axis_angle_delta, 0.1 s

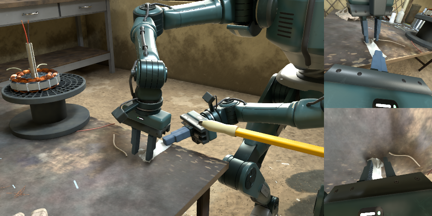R 530 -257 17, 1 -16 -99, 12 -98 16, 31. L 439 -244 13, 88 -44 -19, -45 -90 -1, 0. Camera 1075 221 432, -74 -56 -38, -60 80 -2

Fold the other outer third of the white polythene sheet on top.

right position: -0.1 0.4 0.1; rotation: -0.99 -0.12 0.00 7.5; gripper: 2.8
left position: 0.0 0.0 -0.2; rotation: 0.35 0.94 -0.03 0.4; gripper: 0.0
